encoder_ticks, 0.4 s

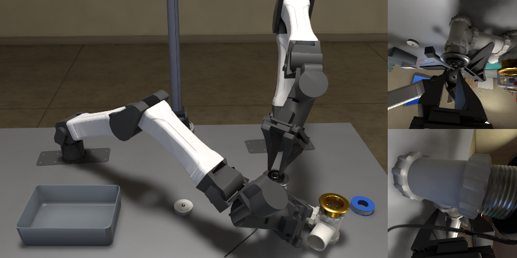R joints 47 65 53 6 41 48, 373 255 36, -18 91 -37, -32 30 90, 39. L joints 10 -25 131 35 67 -25, 329 201 126, 51 -49 -71, 69 72 0, 24. Camera 1026 -55 677, -84 9 -53, 10 99 0
2582,2790,2656,2115,2513,2589,39,2164,1767,3534,2442,2809,1762,24

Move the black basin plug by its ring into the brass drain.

2582,2790,2656,2115,2513,2589,29,2163,1767,3555,2419,2808,1762,24
